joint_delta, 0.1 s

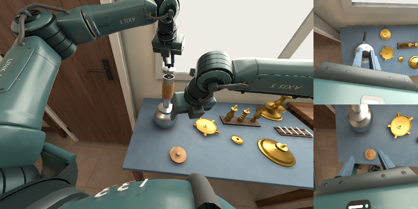R joints 106 19 -91 114 -93 80 -111, 393 24 268, 30 17 -94, 47 -88 -1, 69. L joints 116 30 -95 84 -91 83 -126, 582 130 384, 48 -1 -88, -3 -100 0, 20. Torso joints 351. Base. Camera 110 28 548, 72 25 -65, 33 -95 0

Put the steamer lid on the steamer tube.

L494500498517495494518480 B500500500
